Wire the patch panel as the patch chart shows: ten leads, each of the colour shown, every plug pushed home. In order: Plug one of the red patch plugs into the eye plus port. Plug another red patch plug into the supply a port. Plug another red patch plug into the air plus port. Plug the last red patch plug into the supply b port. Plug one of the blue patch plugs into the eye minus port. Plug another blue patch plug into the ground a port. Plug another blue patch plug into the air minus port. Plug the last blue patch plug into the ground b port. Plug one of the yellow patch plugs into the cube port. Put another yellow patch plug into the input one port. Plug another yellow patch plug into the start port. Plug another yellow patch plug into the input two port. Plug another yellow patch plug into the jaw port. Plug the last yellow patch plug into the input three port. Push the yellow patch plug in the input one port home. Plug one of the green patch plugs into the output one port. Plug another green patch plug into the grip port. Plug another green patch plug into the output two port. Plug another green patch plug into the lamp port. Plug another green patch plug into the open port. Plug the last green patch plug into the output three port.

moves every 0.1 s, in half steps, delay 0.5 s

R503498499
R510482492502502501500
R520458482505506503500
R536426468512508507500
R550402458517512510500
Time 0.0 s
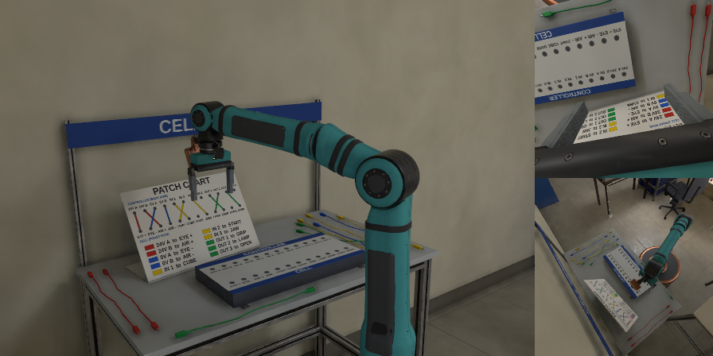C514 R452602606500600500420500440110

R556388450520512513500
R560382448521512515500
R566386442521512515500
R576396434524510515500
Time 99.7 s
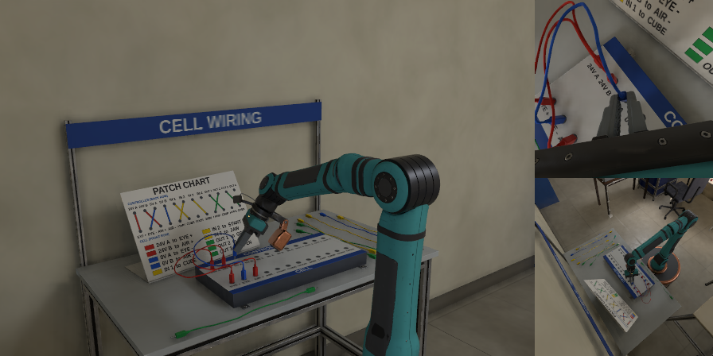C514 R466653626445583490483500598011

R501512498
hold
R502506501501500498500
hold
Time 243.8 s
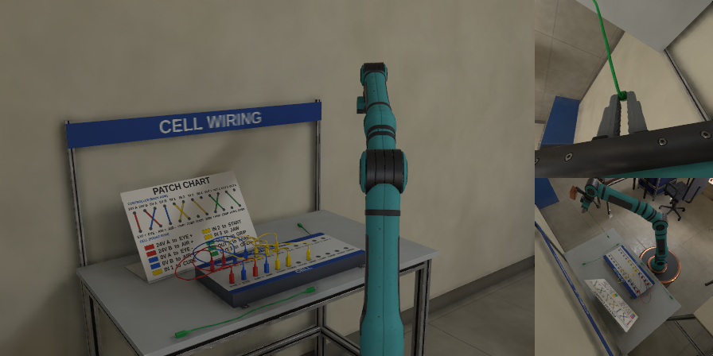C514 R590571724509587549402500518011

R413600421470502507500
R402590411466500510500
R397586408461500509500
R396588406456500511500
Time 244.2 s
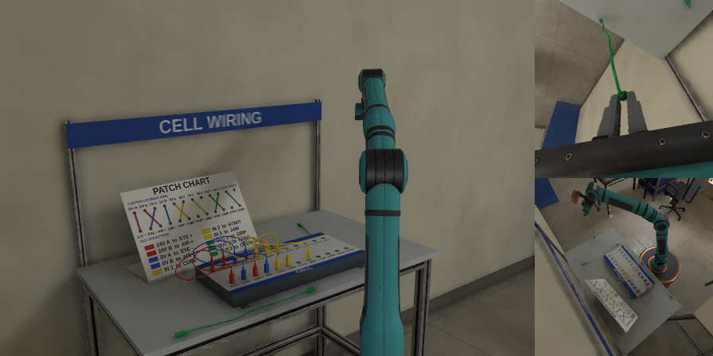C514 R585585720508591542402500519011

R398590407453500511500
R399592408448500512500
R401590406445500513500
R399588405445500513500
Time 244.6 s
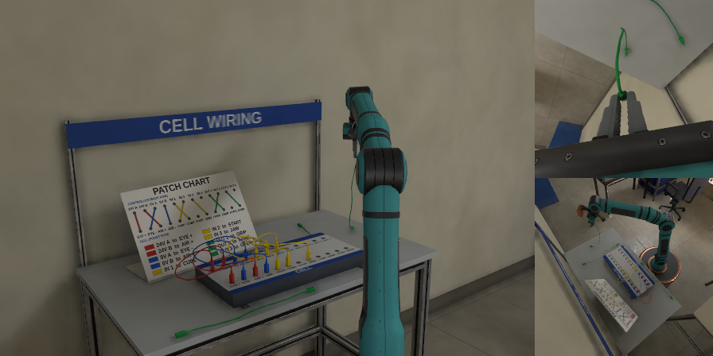C514 R570601706505597524402500520011

R398582402446500511500
R394576402446498511500
R391570402450496512500
R387570412456496511500
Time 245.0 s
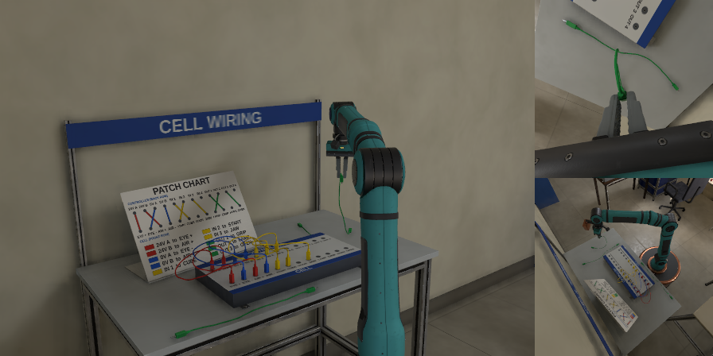C514 R555615693500600500402500520011

R387570424464496509500
R405576441472498507500
R426578459479498504500
R455572474485500502500
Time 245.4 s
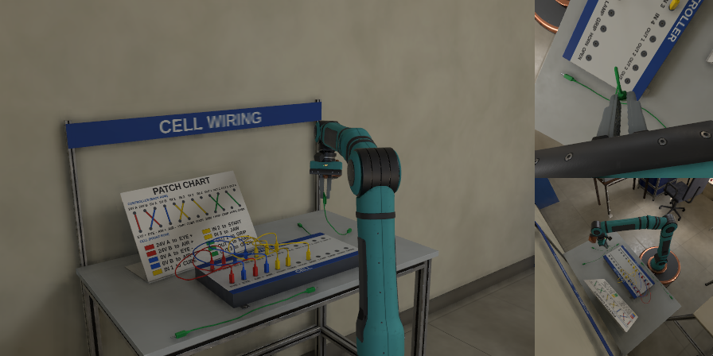C514 R536631675493594466402500519011

R473558486490500501500
R488536493
hold
hold
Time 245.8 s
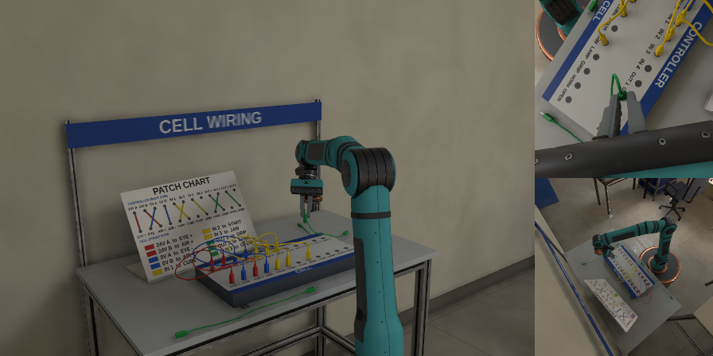C514 R521643664491587451401500517011

hold
R499498497
hold
hold
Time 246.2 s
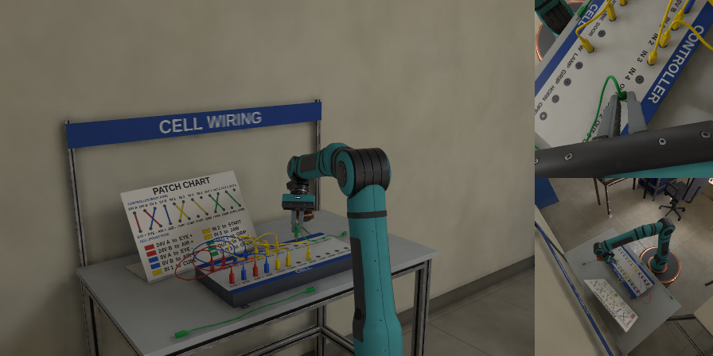C514 R516652662491584446401500517011

hold
hold
R499506497
R499514497
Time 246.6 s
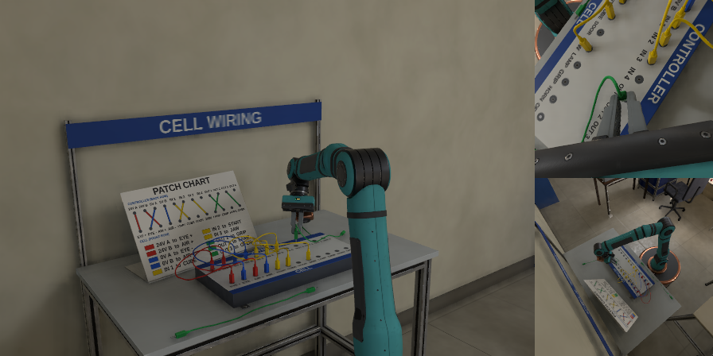C514 R516652662491584446401500517011

R499518497
R499516497
R499514497
R499512497
R499508497
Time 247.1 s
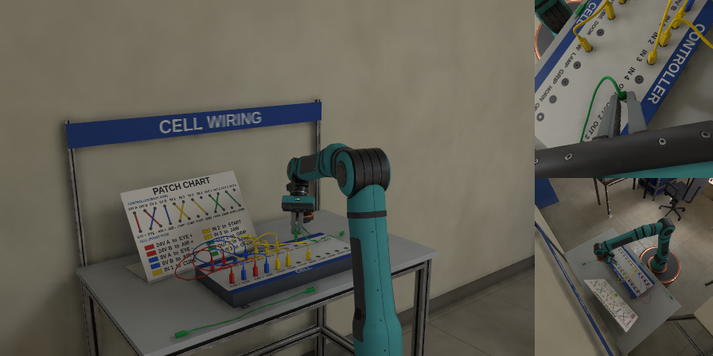C514 R516653662491584446401500517011

hold
hold
hold
R499506497
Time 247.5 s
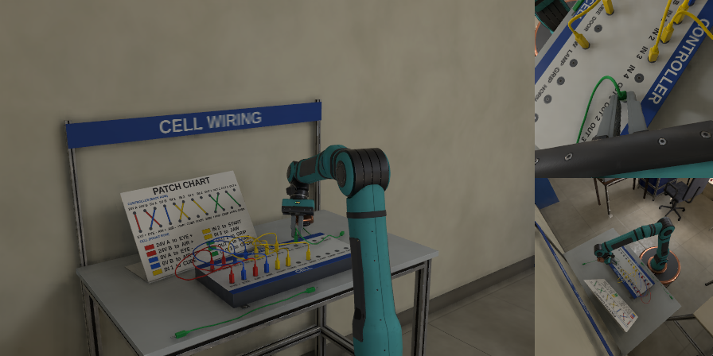C514 R516656662491584446401500517011

R499512497
R499516497
R499520497
hold
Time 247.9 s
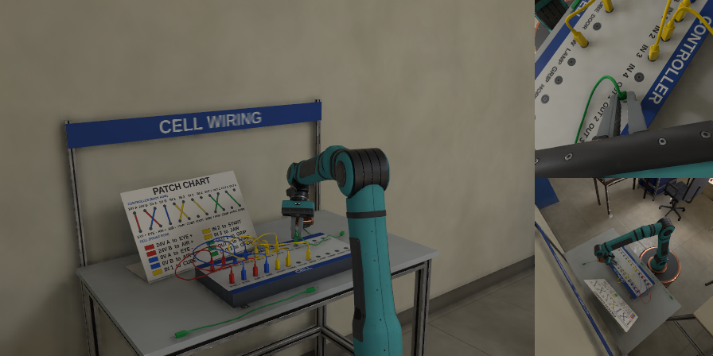C514 R516657662491584446401500517011

hold
hold
R499510497
R499506497
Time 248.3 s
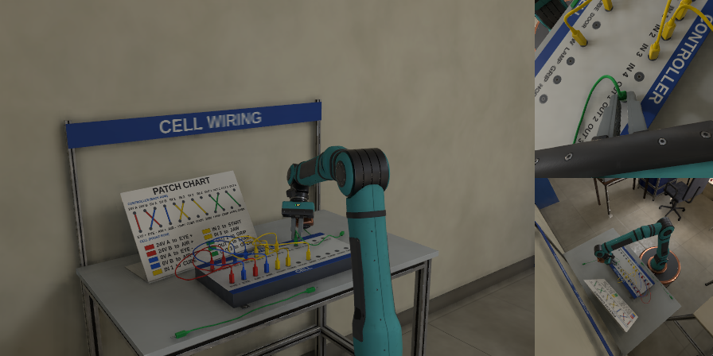C514 R516659662491583446401500517011

R499498497
R499494497
hold
hold
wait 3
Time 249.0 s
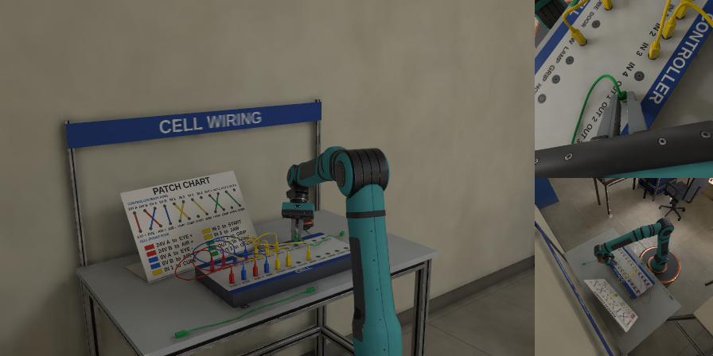C514 R516659662491583445401500517011

R499496497499500502514
R499498497499500502512
hold
hold
hold
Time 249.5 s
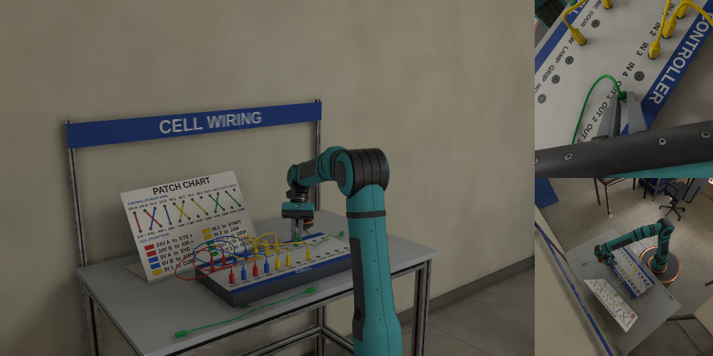C514 R516659662491584446401500517011

hold
hold
hold
R502476508
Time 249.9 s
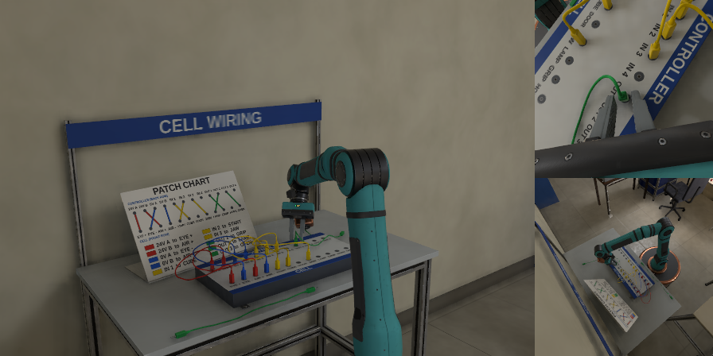C514 R516659662490583446401500517023

R505450519503502499500
R512422531512514496500
R521406534523526493500
R535408535536540487500
R549420535547548482500
R561442535552552476500
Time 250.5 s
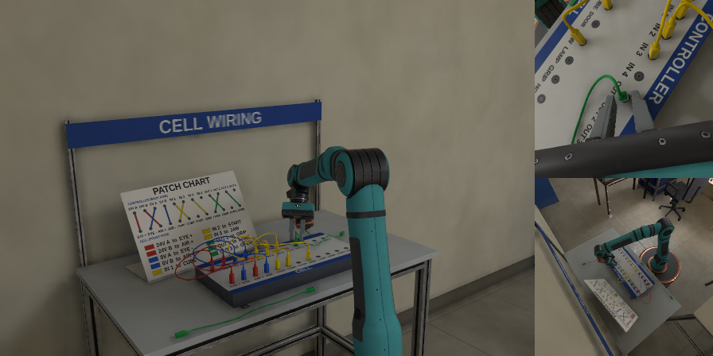C514 R516656663490583446402500517023

R571458537554552470500
R579474539554550465500
R585484541553548460500
R590496541553546455500
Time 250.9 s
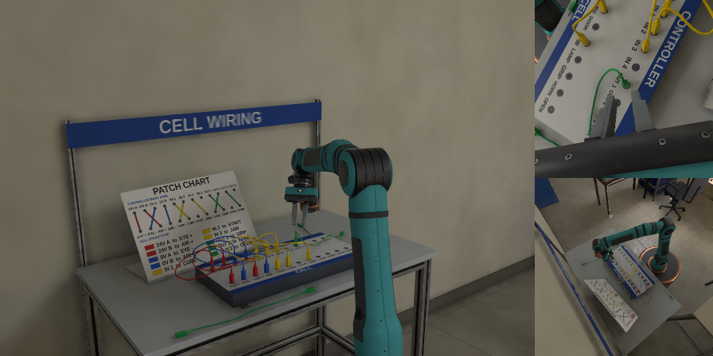C514 R520643669487591460405501533023

R593508540551544451500
R594526539550540446500
R592544538546536444500
R579556532540526450500
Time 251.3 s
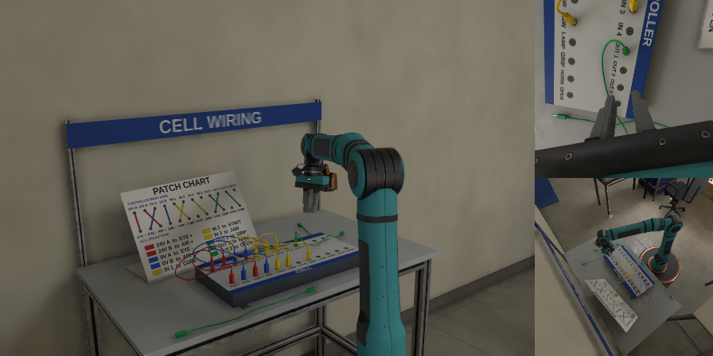C514 R534636677499600496422502563023

R564558525533516457500
R540542515522508471500
hold
hold
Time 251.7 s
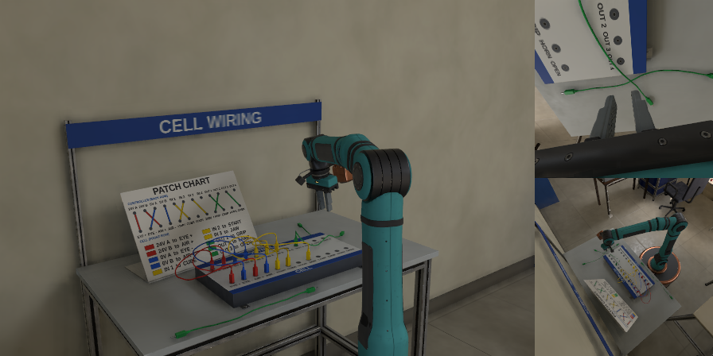C514 R548639683525595518438502579023

hold
hold
hold
R505512522501486498500
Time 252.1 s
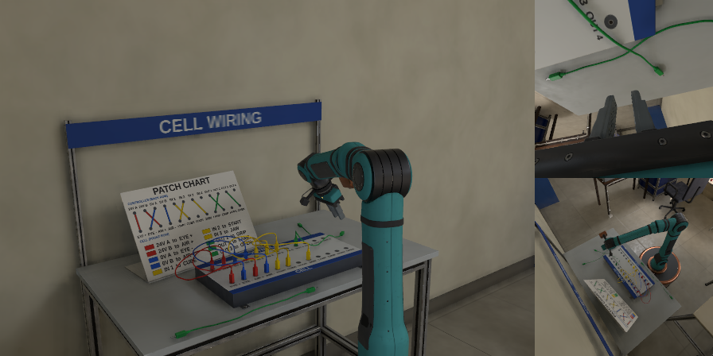C514 R558647687547583530447500585023

R511528547502472497500
R515546575503454495500
R516554592506442494500
R518560600510434492500
R517564602511434493500
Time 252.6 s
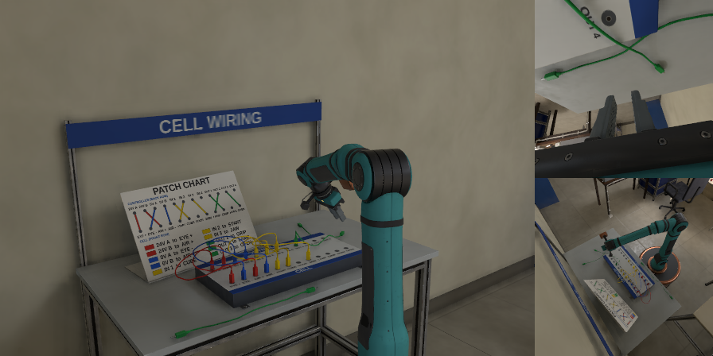C514 R558648688548582531447500585023

R516566585511444493500
R511566563509458496500
R507558537
R505546519504488500500
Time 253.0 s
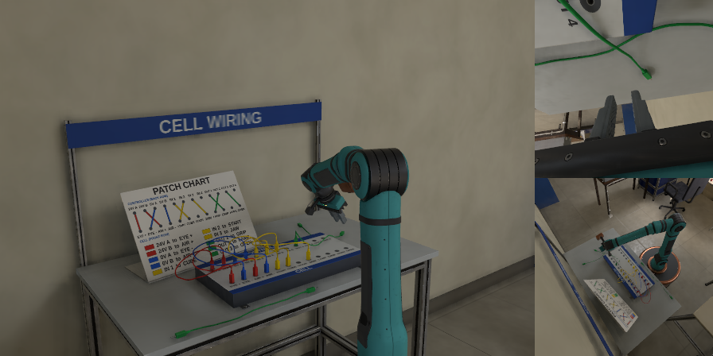C514 R561657703539580546423500564023

R503528507
hold
R499502497
hold
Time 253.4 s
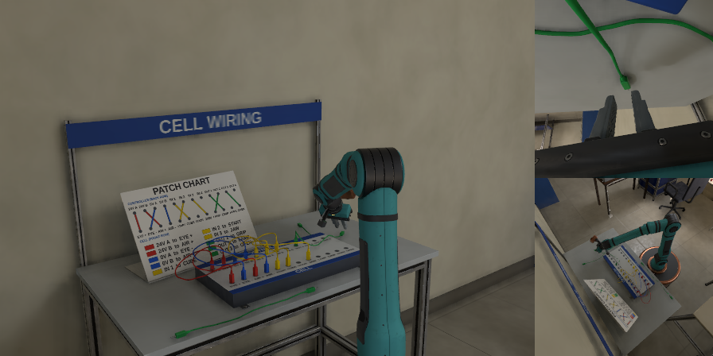C514 R563669715527576559409501541023

hold
R499498497500500500477
hold
hold
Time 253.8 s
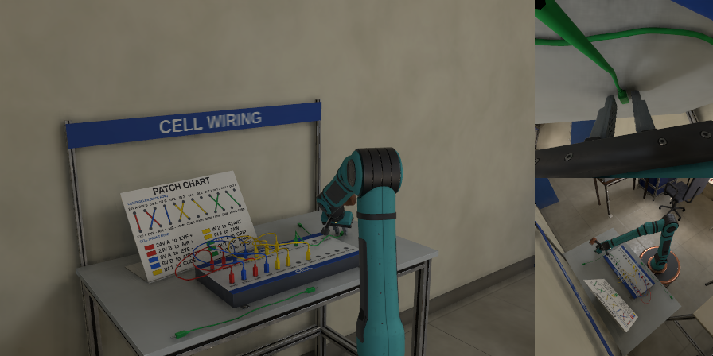C514 R563672716526576560408500539023

hold
hold
hold
R499476494497506501500
R500452488493514503500
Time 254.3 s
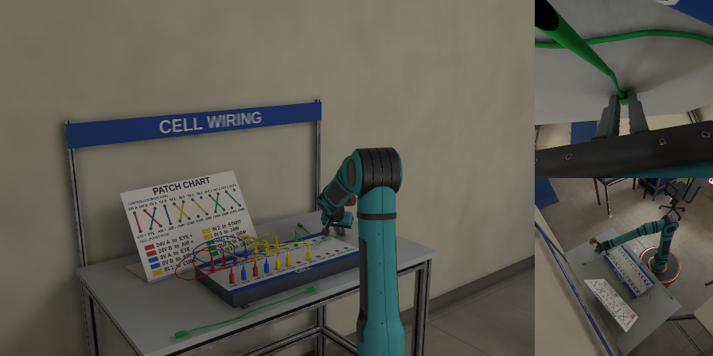C514 R563673716526576560408500539011

R498422473488526509500
R496402457482538515500
R491388438474548524500
R486382423467554531500
R481384413463556541500
R477386408465556546500
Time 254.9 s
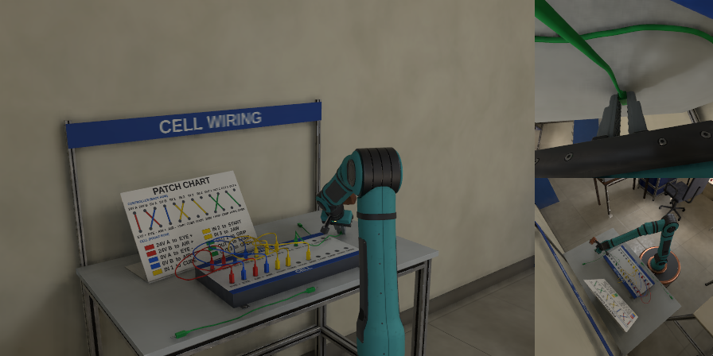C514 R563667715528578556411500546011

R472388408466554552500
R470388407468552556500
R466390406471550559500
R465394401476548563500
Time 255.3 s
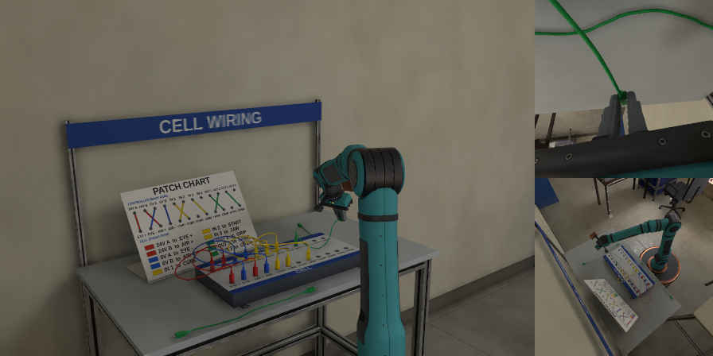C514 R562648704528590534429496570011

R456408388476544565500
R450426375477542568500
R442448361477538568500
R437466354479536569500
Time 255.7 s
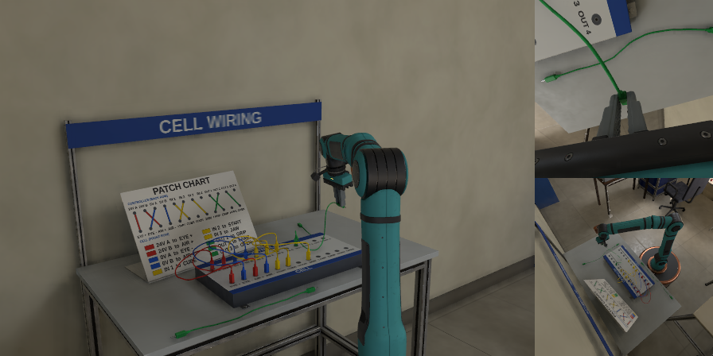C514 R558632691509599513452493587011

R437482351485534566500
R441500356488532561500
R458540381493530550500
R478584414495526539500
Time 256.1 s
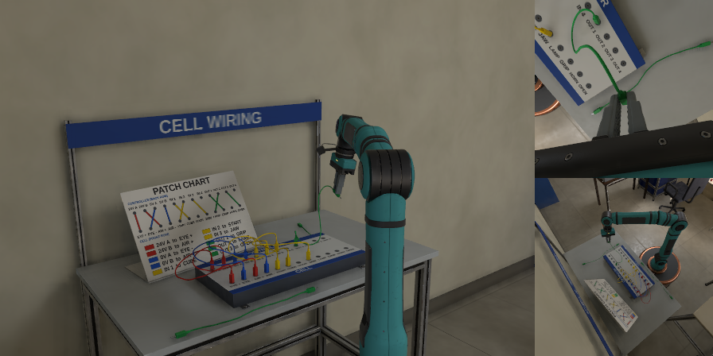C514 R549617669469595501483493598011

R498622457498524529500
R512638488501524522500
R518634504501524514500
R518620509501522510500
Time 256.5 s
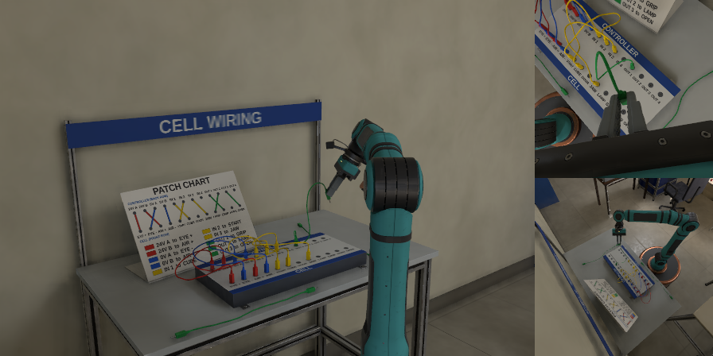C514 R540616648441581503501497600011

R513594506501518506500
R508570502502514504500
R504540500
R503518499
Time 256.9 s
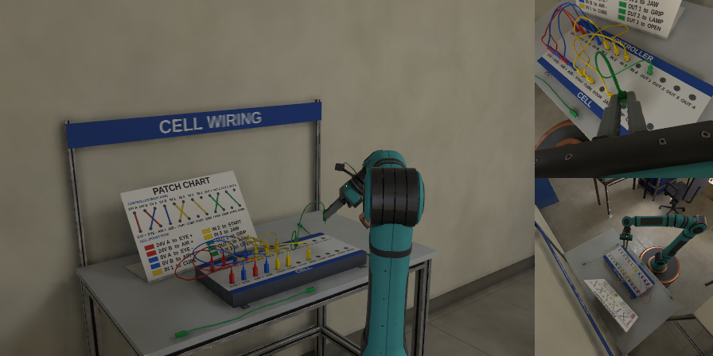C514 R540636641428569511515500599011

hold
hold
hold
R501506498
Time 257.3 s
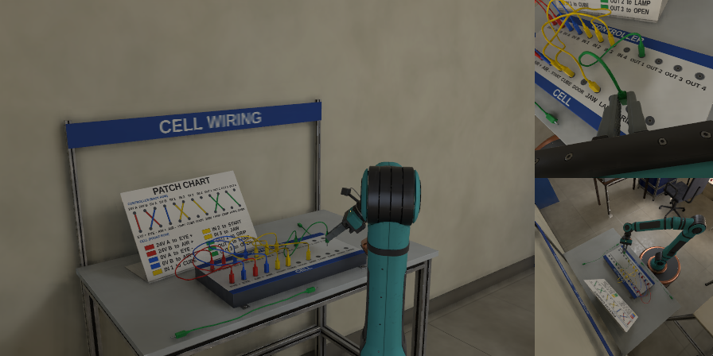C514 R541651642427565519525500597011

R502514497
R502518497
R501516498
R501514498
R499512497
